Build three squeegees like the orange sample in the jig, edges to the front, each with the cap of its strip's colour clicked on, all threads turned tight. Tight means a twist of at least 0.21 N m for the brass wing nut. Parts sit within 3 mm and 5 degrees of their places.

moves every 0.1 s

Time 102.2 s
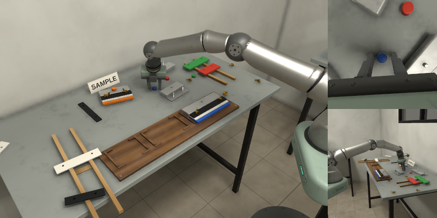C538 R487692538501597526600500494038e563612482

hold
R500500500500500500462
hold
hold
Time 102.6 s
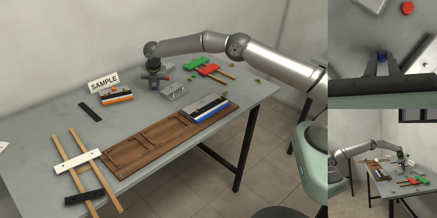C538 R487692538501597526600500494021e563612482

hold
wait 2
R500494500
R502487499
R511480492
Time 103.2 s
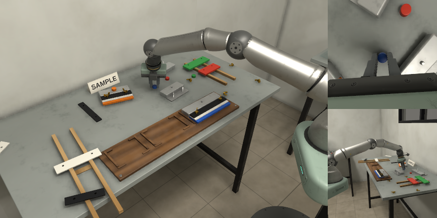C538 R488689538501597526600500494021e564610482

R522478484
R534481475e525441493
R542488469e529441490
R546490466e529447485
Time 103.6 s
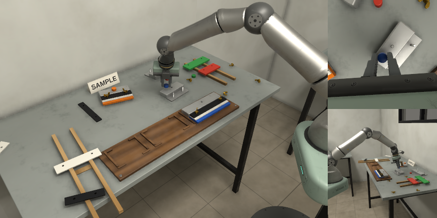C538 R503681526501596527600501494021e574585478

R547491465
R547491465
R546491466
R545492467
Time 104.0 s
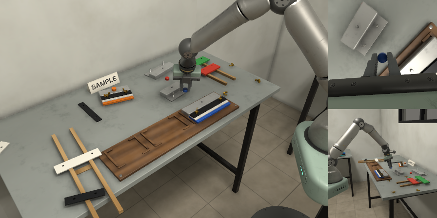C538 R524677511501596527600501494021e587565468

R543493469
R535498474
R526504480
R515509489e504496499
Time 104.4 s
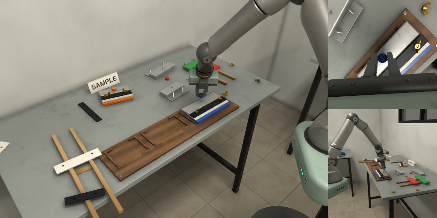C538 R538677501501596526600500494021e595556460

R506510496
hold
hold
R500500500
hold
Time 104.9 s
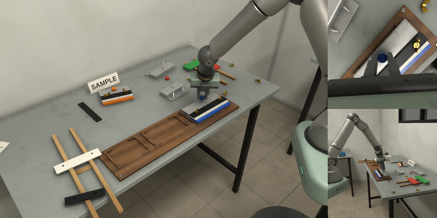C538 R538679500501597526600500494021e595556461

R500501500
R500504500
R500508500
R500509500
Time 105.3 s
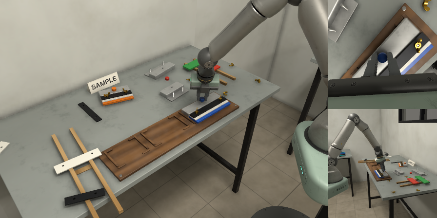C538 R538681500501597526600500494021e594557462

R500506501
R500503501
hold
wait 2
R500501500
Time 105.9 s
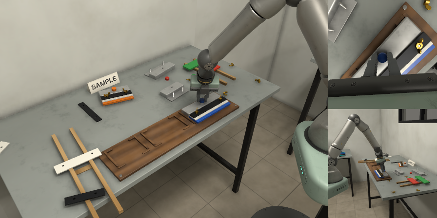C538 R538683500501597526600500494021e593558462

R499502500500500500511
hold
R500501500
hold
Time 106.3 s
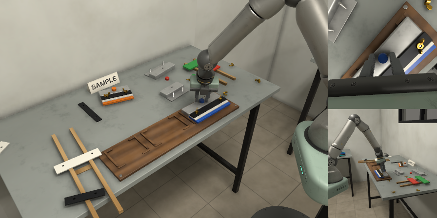C538 R538683500501597526600500494032e592558462

R500499500
R500495500
R500491500499500500500
R500492500496500500500
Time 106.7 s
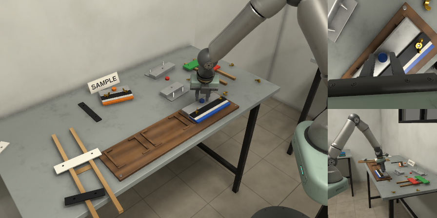C538 R538681500501597525600500494032e594557462

R500495500492500500500
R500498499487500501500
R500500499484500501500
R500501499487500501500
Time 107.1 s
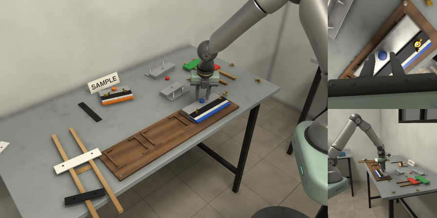C538 R538680500501600508600500494032e598558470

R499501499492500501500
R499500499496500501500
hold
hold
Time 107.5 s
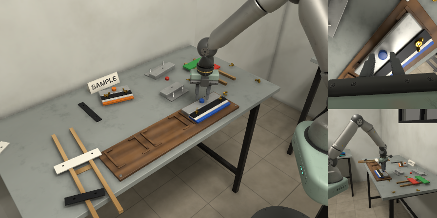C538 R538680500499600500600501494032e600560474

R500500500500500500468
hold
hold
hold
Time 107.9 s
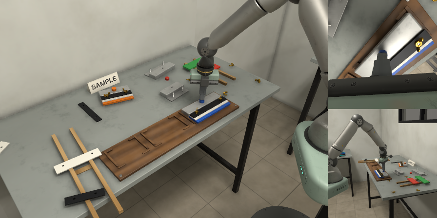C538 R538680500499600500600501494000e600560474

hold
R500504500
R501507500500500499500
hold
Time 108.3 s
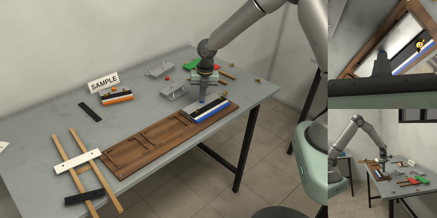C538 R538681500500600500600500494000e599560475

R500503500
hold
hold
R500505500
R500508500
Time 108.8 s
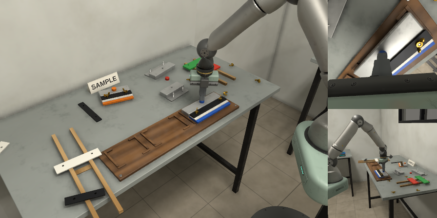C538 R538681500500600500600500494000e599560475

R500511500
R500513499
R500515499
R500517499
R500518499
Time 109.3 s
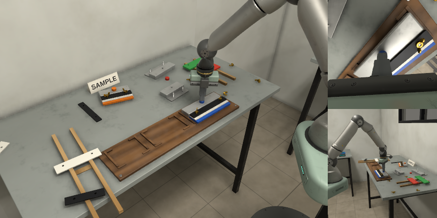C538 R538681500500600501600500494000e599560475

hold
hold
R500512499
R500507499
R500502499
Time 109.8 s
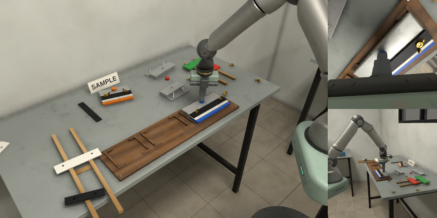C538 R538681500500600500600500494000e599560474

R500497500
R499490500
R497485504500502501540
R488486513500508500540
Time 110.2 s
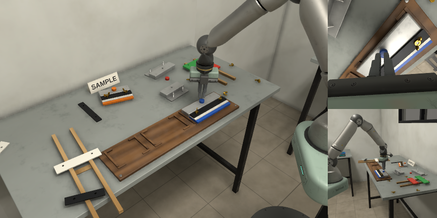C538 R537677501500600500600500491021e600559473

R477489524500515500540e490511509
R466496534500522500528e481522515
R461500542500526500500e472530517
R459502542500527500500e469534516
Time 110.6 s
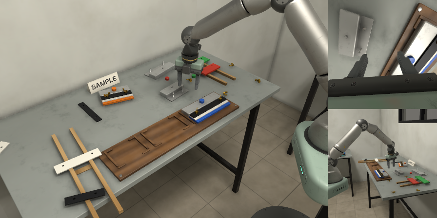C538 R522675517500600500591499458065e592568479

R462502540500525500500e471536515
R468502533501521501500e475534512
R475502526501516501500
R483501517501511501500
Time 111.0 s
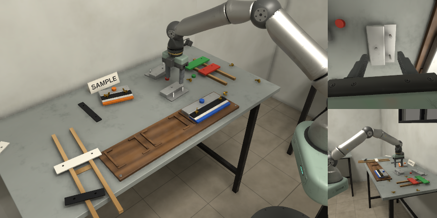C538 R509676530500600500574500433065e581583485

R490501511500507500500
R496501505500503500500
hold
hold
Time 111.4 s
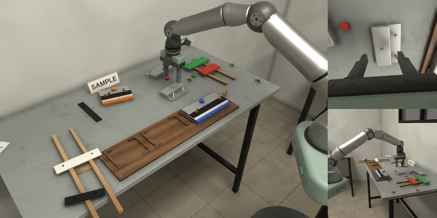C538 R507676532500600500571500430065e579587486

hold
R500505500
R500510500
R499517500
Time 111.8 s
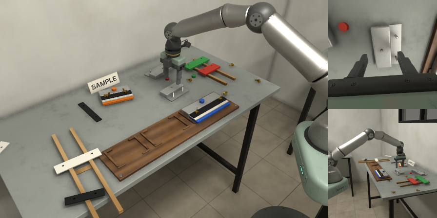C538 R507679532500600500572500430065e578587486

R499522500
R500524499
R500522499
R500517500
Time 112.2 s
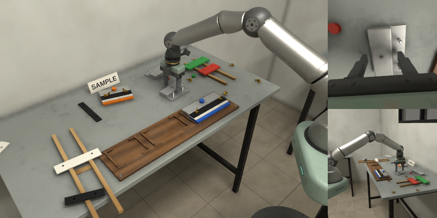C538 R507688532500600500572500430065e576592487

R500510500
R500505500
hold
hold
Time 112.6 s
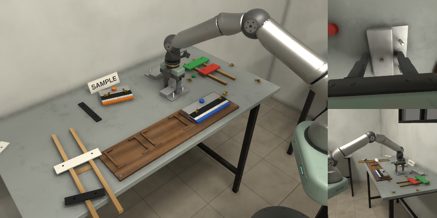C538 R507691532500600500572500430065e576593487

R500499500500500500460
R500500500500500500460
R500500500500500500460
R500500500500500500490
R500500500500500500490
R500500500500500500490
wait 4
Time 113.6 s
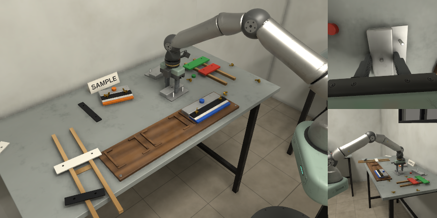C538 R507691532500600500572500430046e576593487

R500494499
R499487497
R494481486
R488481473500501500500
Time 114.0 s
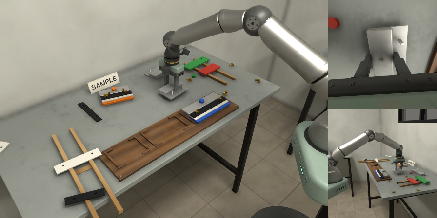C538 R505685528500600500571500430046e576590485

R481486459
R477493450500502500500e490490477
R475497447e488494477
R475496446500501500500e487496475
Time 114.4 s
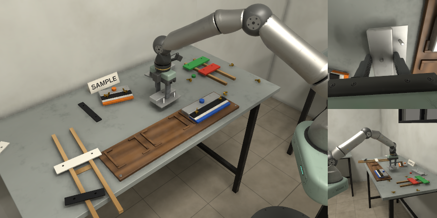C538 R495682506500600500570500428046e572585475

R475496446500501500500
R476497446500502500500
R475497446
R475496446499501500500
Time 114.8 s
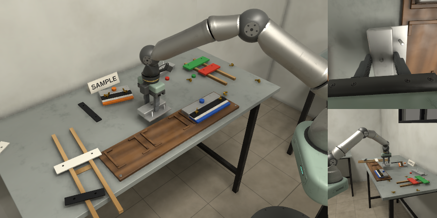C538 R484680482500600500568500427046e565585463

R475497446499502500500
R476497447
R475497446500501501500e486511474
R476497446500501500500e486515475
